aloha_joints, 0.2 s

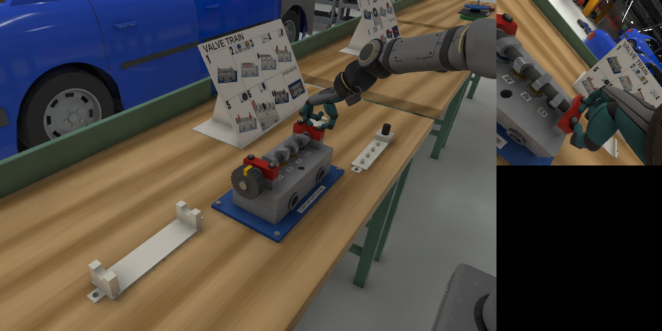R joints 26 24 -4 88 30 39 -48, 549 -203 978, 0 0 -100, 100 0 0, 9, tips 7 24 91, 15 54 92, 5 36 62. Torso joints 505. Base. Camera 228 528 1388, 48 -68 -56, -80 -59 3
[0.457, 0.426, -0.064, 1.527, 0.531, 0.675, -0.846, 0.11, 0.007, 0.024, 0.091, 0.015, 0.054, 0.092, 0.005, 0.036, 0.062, 0.505, 0.000, 0.000, 0.000]

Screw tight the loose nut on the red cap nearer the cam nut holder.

[0.470, 0.397, -0.057, 1.570, 0.544, 0.670, -0.868, 0.10, 0.015, 0.025, 0.090, 0.015, 0.054, 0.092, 0.005, 0.036, 0.062, 0.505, 0.000, 0.000, 0.000]
